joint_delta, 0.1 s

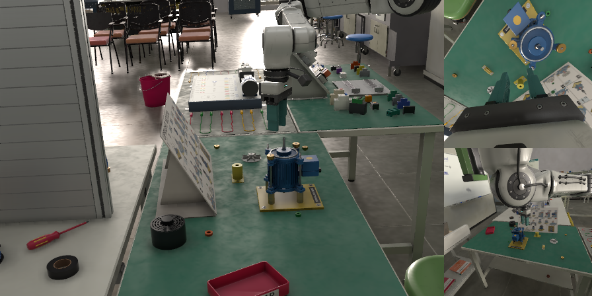R joints 48 85 -106 136 75 -82 121, 709 76 932, 1 1 -100, 53 85 1, 38. Torso joints 449. Base. Camera 866 1382 1369, 0 -93 -36, -100 2 -5

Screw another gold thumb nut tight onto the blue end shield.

R576517431526456545291500 B500500500
